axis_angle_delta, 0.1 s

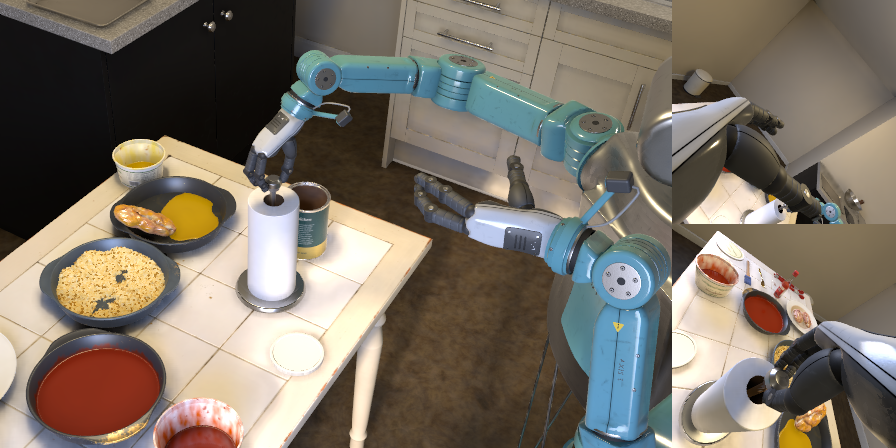R 574 -474 1035, -1 -1 -100, 95 32 -1, 28, tips 16 24 124, 21 68 126, 4 66 125. L 469 64 1426, 0 -100 0, -99 0 12, 96, tips 15 12 123, 21 -106 124, 4 -106 125. Camera 900 816 2040, -26 -72 -64, -96 28 6

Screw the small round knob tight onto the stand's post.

right position: 0.0 0.0 -0.1; rotation: 0.02 -0.01 -1.00 23.5; gripper: 2.4; thumb: 0.0 0.2 0.0; index: 0.0 -0.2 0.0; middle: 0.0 -0.1 0.0
left position: 0.0 0.0 0.0
